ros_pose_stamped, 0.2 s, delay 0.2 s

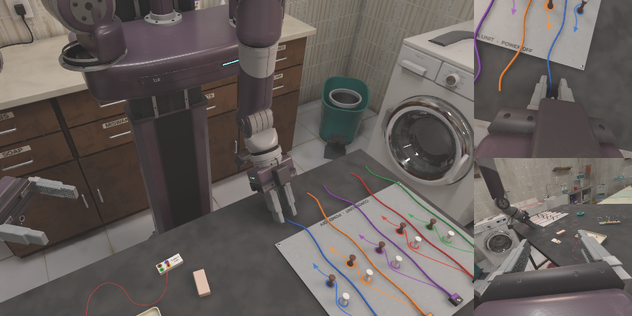R 254 -348 994, 62 78 -7, 78 -62 -2, 94. L 382 78 881, 54 6 -84, 11 -99 0, 26. Base. Camera 762 -257 1475, -66 37 -66, 49 87 0
right_pose: {position: {x: 0.2540, y: -0.3482, z: 0.9943}, orientation: {x: -0.662, y: -0.312, z: -0.610, w: 0.305}}
right_gripper: {position: 0.0940}
left_pose: {position: {x: 0.3817, y: 0.0778, z: 0.8812}, orientation: {x: -0.958, y: -0.054, z: -0.282, w: 0.014}}
left_gripper: {position: 0.0257}
base: {forward: 0.0000, left: 0.0000, turn_left: 0.000}

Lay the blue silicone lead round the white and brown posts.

right_pose: {position: {x: 0.2526, y: -0.3481, z: 0.9947}, orientation: {x: -0.662, y: -0.312, z: -0.610, w: 0.305}}
left_pose: {position: {x: 0.3821, y: 0.0784, z: 0.8734}, orientation: {x: -0.957, y: -0.055, z: -0.283, w: 0.011}}
left_gripper: {position: 0.0000}
base: {forward: 0.0000, left: -0.0001, turn_left: -0.001}
